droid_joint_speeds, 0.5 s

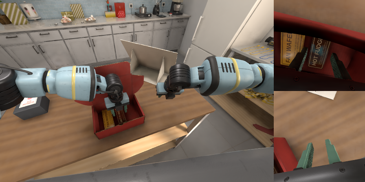R joints 110 46 -101 119 -116 77 -99, 493 -194 123, 40 -2 -91, -6 -100 0, 30. L joints 111 17 -112 94 -88 68 -90, 466 52 45, 0 0 -100, 25 -97 0, 57. Torso joints 473. Base. Head -7 46. Camera 149 -9 534, 69 -8 -72, -11 -99 0

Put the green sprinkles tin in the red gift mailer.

[0.01, 0.00, 0.01, 0.00, 0.01, 0.01, 0.00, 0.73, 0.38, 0.28, 0.11, 0.32, 0.15, 0.21, -0.01, 0.48, -0.003, 0.000, 0.000, 0.000, 0.00, 0.00]
